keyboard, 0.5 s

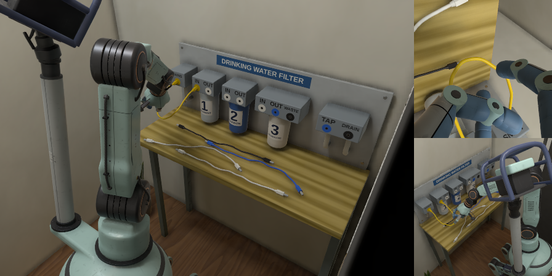R -211 639 1105, -20 81 55, -30 -58 75, 36, tips 0 29 102, 21 12 147, -21 12 146. Base. Camera 821, -1 58 81, 100 1 0

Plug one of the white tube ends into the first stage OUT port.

> a42 f63 s14 k1 q21
